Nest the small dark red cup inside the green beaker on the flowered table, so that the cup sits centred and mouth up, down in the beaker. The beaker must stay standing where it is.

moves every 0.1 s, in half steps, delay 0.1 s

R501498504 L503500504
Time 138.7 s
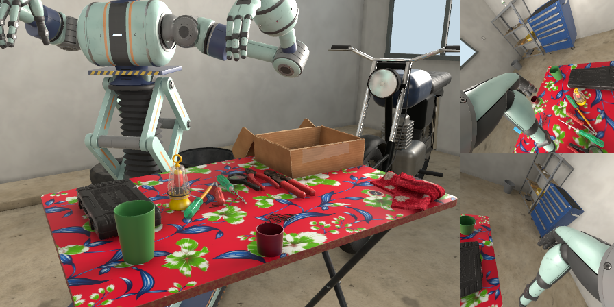C517 R382505491500600499474499404096t515488623i521606624m504606625r487607622e321471564 L500517506501600501526499597096t515512623i521394624m504394625r487393622e542524580

R501498504
Le498488486
L501498506
Le493498481
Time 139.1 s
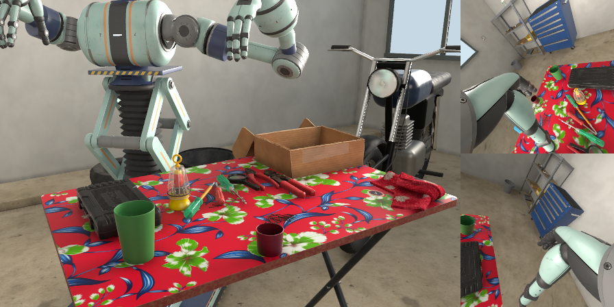C517 R382505491500600499474499404096t515488623i521606624m504606625r487607622e321471564 L500517506500600501526499597096t515512623i521394624m504394625r487393622e541525578

L502504498500498500500t500497501i500503501m500503500r500504500
L503510483498496500500t500494501i500507501m500507500r500507500e506480499
L507520466498492500500t500490501i500510501m500510500r500510500
L510530452498488500500t500489500i500510500m500511500r500510500
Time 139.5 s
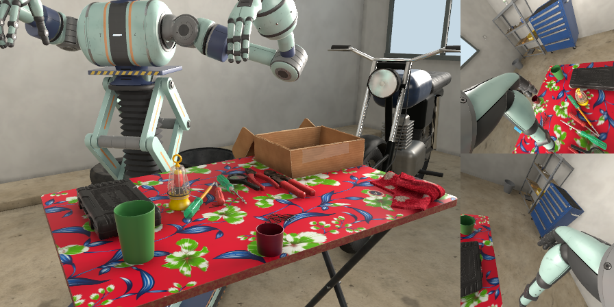C517 R382505491500600499474499404096t515488623i521606624m504606625r487607622e321471564 L500519502500600500523500597089t515506624i521402626m504400625r488400622e540526577

L514542437498486500500t500492500i500503500m500505500r500506500
L516550424498484500500t500484501i500508501m500505500r500506500e503462483
L519556418496480501500t500498500i500501500m500501500r500501500e498466474
L523560419496478501500t500500499i500503500m500504500r500503500e485488460
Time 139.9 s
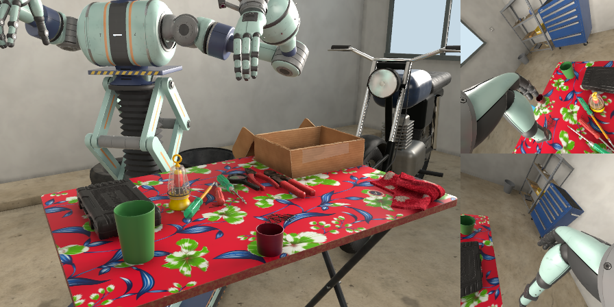C517 R382505491500600499474499404096t515488623i521606624m504606625r487607622e321471564 L503530486500600500511500599068t515492625i521410626m504408625r488408622e540522575

L523562419496480501500t500493500i500502500m500503500e474512450
L519562416494480499500t501472497i500514500m500509499e459526434
L518562414494480499500t500502500i500501499m500501500
L516562414494480501500i500497499
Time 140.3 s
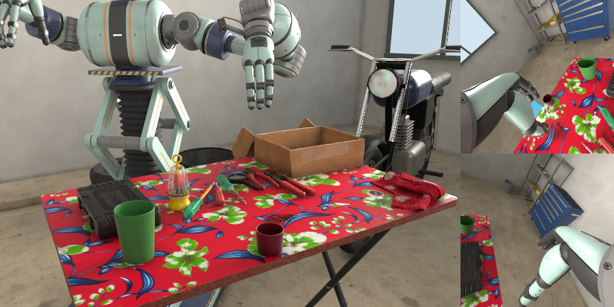C517 R382505491500600499474499404096t515488623i521606624m504606625r487607622e321471564 L507543467501600498496502600047t516478624i521418626m504414625r488410622e535525566

L515566417496480501500
L515568419496478501500
L513570421496478501500
L514574423496480499500
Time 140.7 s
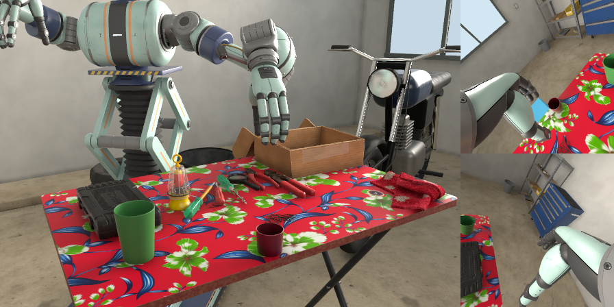C517 R382505491500600499474499404096t515488623i521606624m504606625r487607622e321471564 L511558449501600496481504598069t515495624i521411625m504411625r488410622e523533554

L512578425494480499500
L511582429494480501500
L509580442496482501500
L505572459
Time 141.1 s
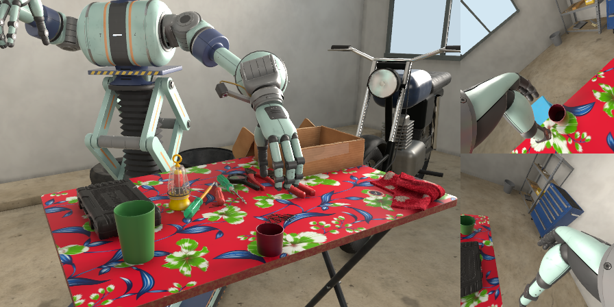C517 R382505491500600499474499404096t515488623i521606624m504606625r487607622e321471564 L514575433502600494468506595069t515495624i521411625m504411625r488410622e510537544

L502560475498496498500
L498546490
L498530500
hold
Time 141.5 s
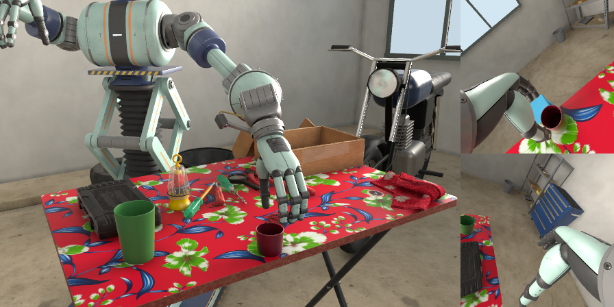C517 R382505491500600499474499404096t515488623i521606624m504606625r487607622e321471564 L514585429503600494467507594069t515495624i521411625m504411625r488410622e504537540

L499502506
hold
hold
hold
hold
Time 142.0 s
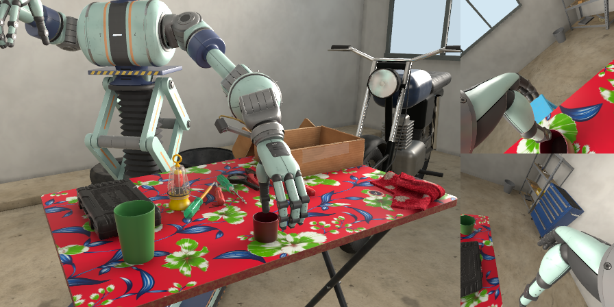C517 R382505491500600499474499404096t515488623i521606624m504606625r487607622e321471564 L514586428503600494467507594069t515495624i521411625m504411625r488410622e503538540

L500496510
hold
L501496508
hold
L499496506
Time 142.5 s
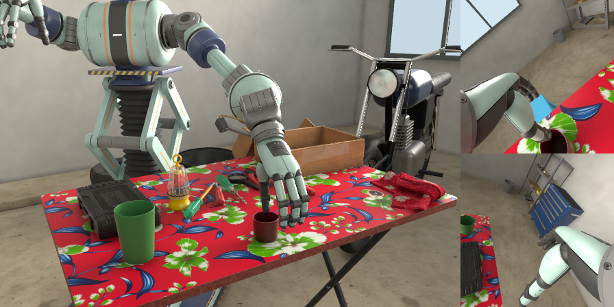C517 R382505491500600499474499404096t515488623i521606624m504606625r487607622e321471564 L514585429503600494467507594069t515495624i521411625m504411625r488410622e503538540

L499496508
L498498527502500502500
L496498547507500503500
L495498558509500505500
L495500558509500503500
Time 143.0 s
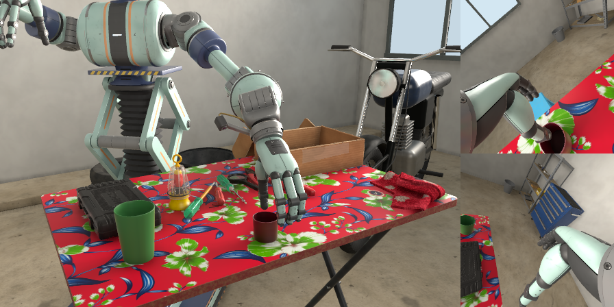C517 R382505491500600499474499404096t515488623i521606624m504606625r487607622e321471564 L513585434501600497467504594069t515495624i521411625m504411625r488410622e509541545

L497506545
L499516529502498502500
L500524514
L499528506
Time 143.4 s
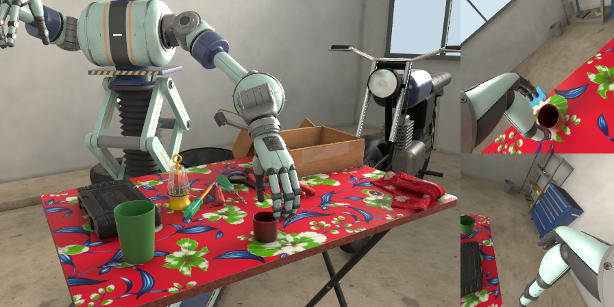C517 R382505491500600499474499404096t515488623i521606624m504606625r487607622e321471564 L512587442500600500466500594069t515495624i521411625m504411625r488410622e513543550

L499526506
L501518506
L503508504
hold
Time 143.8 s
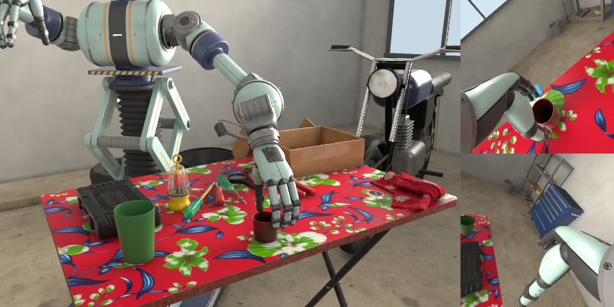C517 R382505491500600499474499404096t515488623i521606624m504606625r487607622e321471564 L512593442500600500466500594069t515495624i521411625m504411625r488410622e512545550

hold
Lt500498500i500502500m500501500r500501500
Lt500494500i500506500m500505500r500505500
L501498506t500491500i500509500m500508500r500508500
Lt500489500i500511500m500510500r500510500
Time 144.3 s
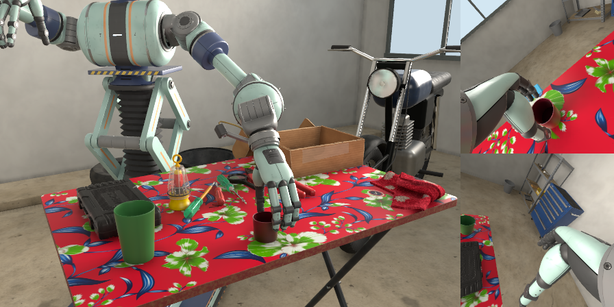C517 R382505491500600499474499404096t515488623i521606624m504606625r487607622e321471564 L512593442500600500466500594062t515492624i521415625m504414625r488413622e511545550

Lt500496500i500505500m500505500r500506500
Lt500497500i500505500m500505500r500505500
Lt500499500i500501500m500500499r500506500
Lt500494500i500503500m500501500
